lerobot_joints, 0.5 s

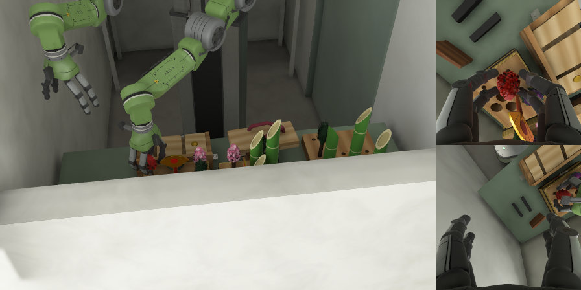R joints -5 6 73 35 117 151 40, 564 -154 304, 0 0 -100, 14 99 0, 126, tips 18 -74 147, 18 74 147, -18 74 147, -18 -74 147. L joints -15 10 49 29 34 -107 39, 561 67 110, 0 0 -100, -98 18 0, 34, tips 19 25 146, 18 -25 146, -18 -24 146, -18 25 146. Torso joints 803. Base. Camera 1433 644 1188, -66 -27 -70, -35 94 -3
{"right_j1.pos": -5.1, "right_j2.pos": 6.0, "right_j3.pos": 73.0, "right_j4.pos": 35.2, "right_j5.pos": 117.2, "right_j6.pos": 151.2, "right_j7.pos": 40.2, "right_grip.pos": 100, "right_thumb_x.pos": 18.4, "right_thumb_y.pos": -73.8, "right_thumb_z.pos": 146.7, "right_index_x.pos": 18.4, "right_index_y.pos": 73.7, "right_index_z.pos": 146.7, "right_middle_x.pos": -18.4, "right_middle_y.pos": 73.7, "right_middle_z.pos": 146.7, "right_ring_x.pos": -18.4, "right_ring_y.pos": -73.7, "right_ring_z.pos": 146.7, "left_j1.pos": -15.2, "left_j2.pos": 10.0, "left_j3.pos": 49.1, "left_j4.pos": 29.0, "left_j5.pos": 34.1, "left_j6.pos": -106.8, "left_j7.pos": 38.7, "left_grip.pos": 27, "left_thumb_x.pos": 18.9, "left_thumb_y.pos": 24.6, "left_thumb_z.pos": 146.5, "left_index_x.pos": 18.4, "left_index_y.pos": -24.9, "left_index_z.pos": 146.3, "left_middle_x.pos": -18.4, "left_middle_y.pos": -24.3, "left_middle_z.pos": 146.4, "left_ring_x.pos": -18.4, "left_ring_y.pos": 24.9, "left_ring_z.pos": 146.2, "t1.pos": 803.3, "forward.pos": 0.0, "left.pos": 0.0, "turn_left.pos": 0.0}

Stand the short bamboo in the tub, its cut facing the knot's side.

{"right_j1.pos": -5.2, "right_j2.pos": 6.0, "right_j3.pos": 73.0, "right_j4.pos": 35.2, "right_j5.pos": 117.2, "right_j6.pos": 151.2, "right_j7.pos": 40.2, "right_grip.pos": 100, "right_thumb_x.pos": 18.4, "right_thumb_y.pos": -73.8, "right_thumb_z.pos": 146.7, "right_index_x.pos": 18.4, "right_index_y.pos": 73.6, "right_index_z.pos": 146.7, "right_middle_x.pos": -18.4, "right_middle_y.pos": 73.6, "right_middle_z.pos": 146.7, "right_ring_x.pos": -18.4, "right_ring_y.pos": -73.6, "right_ring_z.pos": 146.7, "left_j1.pos": -14.6, "left_j2.pos": 6.1, "left_j3.pos": 59.4, "left_j4.pos": 29.4, "left_j5.pos": 39.0, "left_j6.pos": -116.4, "left_j7.pos": 43.5, "left_grip.pos": 29, "left_thumb_x.pos": 18.9, "left_thumb_y.pos": 26.2, "left_thumb_z.pos": 146.5, "left_index_x.pos": 18.4, "left_index_y.pos": -26.5, "left_index_z.pos": 146.3, "left_middle_x.pos": -18.4, "left_middle_y.pos": -26.3, "left_middle_z.pos": 146.4, "left_ring_x.pos": -18.4, "left_ring_y.pos": 26.5, "left_ring_z.pos": 146.2, "t1.pos": 803.3, "forward.pos": 0.2, "left.pos": -0.1, "turn_left.pos": 0.0}
